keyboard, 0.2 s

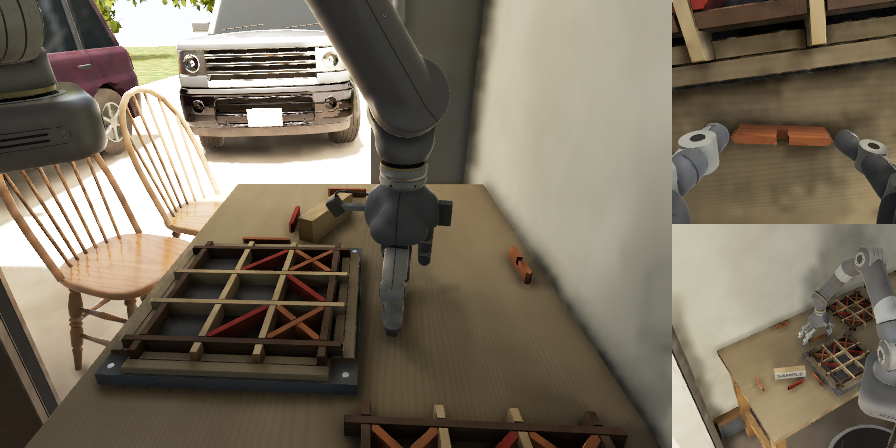R 84 367 509, 1 100 2, 25 -2 97, 98, tips 0 -63 176, 30 105 171, 0 58 178, -30 105 171. Base. Camera 396, -1 44 90, 100 3 0

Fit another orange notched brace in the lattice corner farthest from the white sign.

> r13 z10 thumb 0 -1 0 index 0 11 -8 middle 0 2 0 ring 0 11 -7
